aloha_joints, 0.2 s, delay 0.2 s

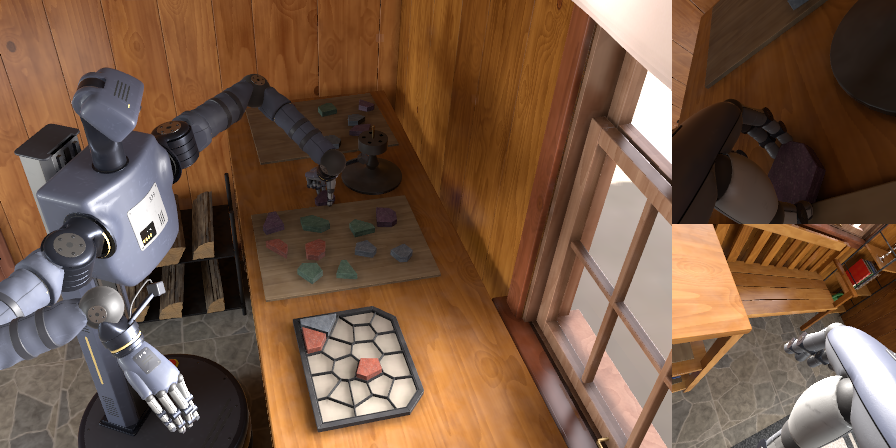R joints 67 98 -44 129 79 -81 50, 404 -416 1086, 0 0 -100, 96 -29 0, 96, tips 15 -12 123, 21 106 124, 4 106 125, -13 107 122, -28 104 102. L joints 98 80 -123 102 70 -99 156, 356 547 843, 0 0 -100, 66 -75 0, 53, tips 15 -11 124, 24 -82 126, 6 -76 126, -10 -41 59, -21 -40 54. Torso joints 666. Base. Camera 940 -1029 2143, -25 72 -64, 94 33 0
[1.715, 1.394, -2.141, 1.776, 1.230, -1.733, 2.726, 0.55, 0.015, -0.011, 0.124, 0.024, -0.082, 0.126, 0.006, -0.076, 0.126, -0.010, -0.041, 0.059, -0.021, -0.040, 0.054, 1.164, 1.718, -0.769, 2.258, 1.379, -1.419, 0.873, 1.00, 0.015, -0.012, 0.123, 0.021, 0.106, 0.124, 0.004, 0.106, 0.125, -0.013, 0.107, 0.122, -0.028, 0.104, 0.102, 0.666, 0.000, 0.000, 0.000]

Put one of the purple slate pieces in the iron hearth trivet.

[1.720, 1.398, -2.136, 1.782, 1.230, -1.746, 2.723, 0.40, 0.016, -0.025, 0.123, 0.023, -0.076, 0.125, 0.006, -0.069, 0.124, -0.010, -0.042, 0.056, -0.021, -0.041, 0.052, 1.164, 1.717, -0.768, 2.259, 1.379, -1.420, 0.873, 1.00, 0.015, -0.012, 0.123, 0.021, 0.106, 0.124, 0.004, 0.106, 0.125, -0.013, 0.107, 0.122, -0.028, 0.104, 0.102, 0.666, 0.000, 0.000, 0.000]
